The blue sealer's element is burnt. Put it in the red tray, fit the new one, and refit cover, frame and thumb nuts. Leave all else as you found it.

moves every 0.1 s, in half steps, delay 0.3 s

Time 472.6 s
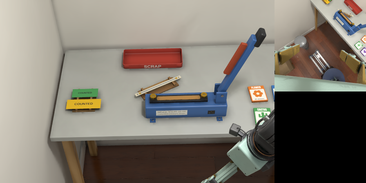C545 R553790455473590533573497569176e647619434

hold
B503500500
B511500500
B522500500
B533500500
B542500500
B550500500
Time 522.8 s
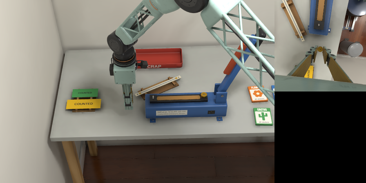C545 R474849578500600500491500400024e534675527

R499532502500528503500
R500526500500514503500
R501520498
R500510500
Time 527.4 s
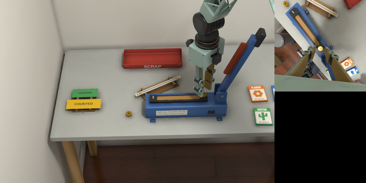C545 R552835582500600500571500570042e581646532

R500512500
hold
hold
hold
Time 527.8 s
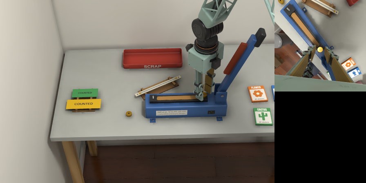C545 R552840582502600500572499570042e579650535

R500500500500500500474
R500500500499494502500
R500500500499466502500
R502500501498436499500
R500500500498422499500
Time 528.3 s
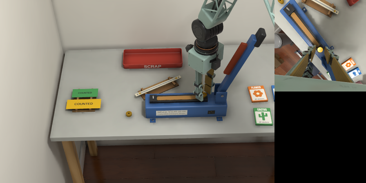C545 R552840582501600500571499570042e578650535

R500500500500420500500
R500500500499420502500
R500498500497420500500
R502498501498420499500
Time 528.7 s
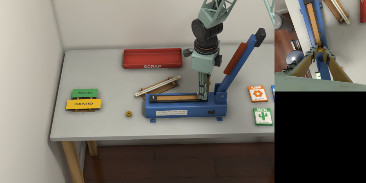C545 R552840582502600500530499595025e578650535

R502498501500422500500
R500498503498422499500
R500498503498420499500
R500498503498420499500
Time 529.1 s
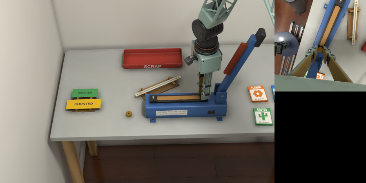C545 R552840581501600500470500595024e579650535

R500498503498422499500
R500498503498422499500
R500498503501420498500
R500498503500420500500
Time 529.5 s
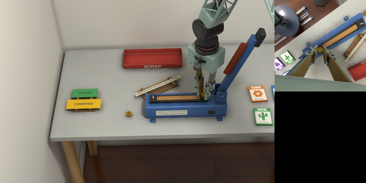C545 R552840581501600500420501561024e579650535

R499498504498422499500
R499498504498422499500
R499498504500420500500
R497498503503420500500
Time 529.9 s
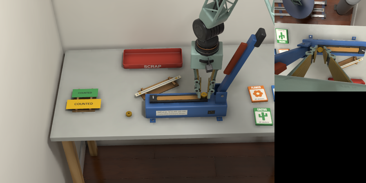C545 R552840581501600500400501504024e579650535

R497498503502420501500
R497498503500420500500
R497498503500422500500
R497498503499422502500
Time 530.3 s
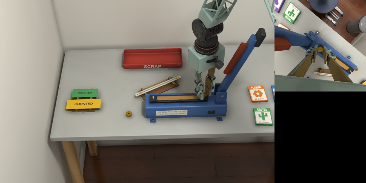C545 R553840581502600500416501446024e579650535

R497498503499420502500
R497498503499420502500
R497498503499422502500
R497498503499420502500
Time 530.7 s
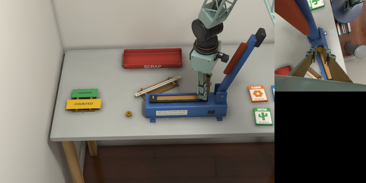C545 R553840581502600500462501407024e578650535

R496498502497420500500
R497498500497422500500
R497500500497422500500
R497498500499420502500
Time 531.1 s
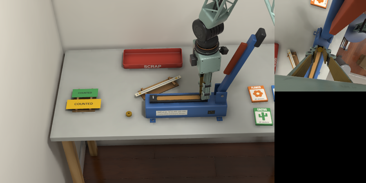C545 R553840582501600500523500403024e579650535

R497498500500420500500
R497498500498420499500
R497498500497422500500
R497498500497422500500
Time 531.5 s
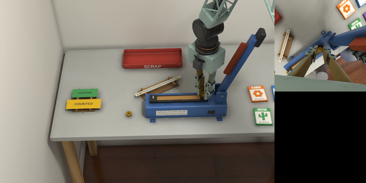C545 R553840582501600500575499433024e579650535

R497498500498420499500
R498498499500420500500
R498498499500430500500
R498498499500462500500
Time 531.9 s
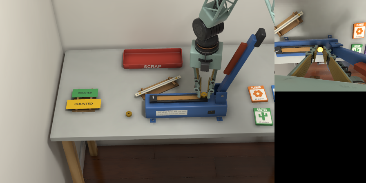C545 R552840582501600500599499488024e579650536

hold
hold
R500500500500500500500
hold
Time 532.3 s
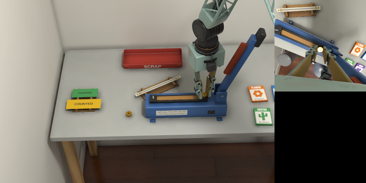C545 R552840582501600501596499528024e579650535

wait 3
R500500500500500500510
R500500500500500500508
hold
hold
R500500500500518500500
R500500500500550500500
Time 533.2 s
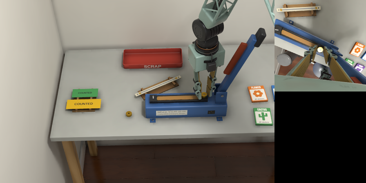C545 R552840582501600501596499528033e579650535

R500500500500574500500
R500500500500580500500
R500500500500580500500
R500500500502580501500
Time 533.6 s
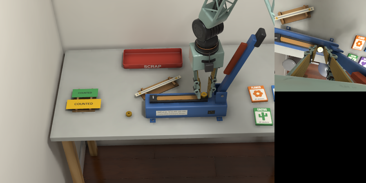C545 R552840582501600500600499503033e579650535

R500500500503578500500
R500498500501578498500
R500500500500580500500
R500500500500580500500
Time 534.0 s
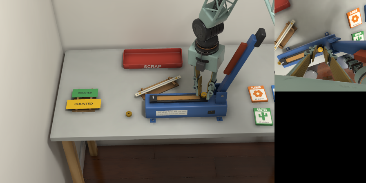C545 R552840582501600500583499445033e579650535

R500500500502578501500
R500500500503578500500
R500500500501580498500
R500500500500580500500
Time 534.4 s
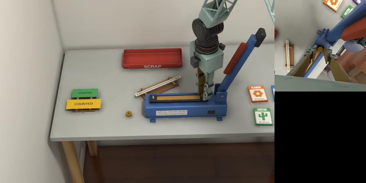C545 R552840582501600500536499407033e579650535

R500500500500578500500
R500500500502578501500
R500500500502578501500
R500500500500580500500
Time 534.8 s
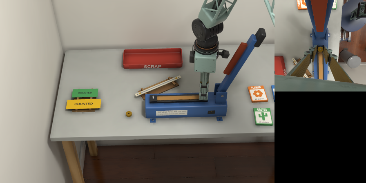C545 R552840582502600500483500401033e579650535

R500500500500580500500
R500500500501578498500
R500500500501578498500
R499500502502580501500
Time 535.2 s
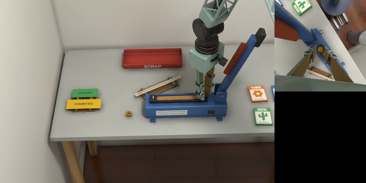C545 R552840582501600500424501435033e579650535

R500500500502580501500
R501500498500578500500
R500500500500578500500
R500500500501580498500
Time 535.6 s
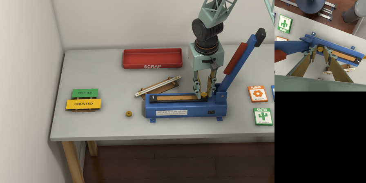C545 R552840582501600500401501490033e579650535

R500500500503580500500
R499500502502578501500
R500500500500578500500
R500500500500580500500
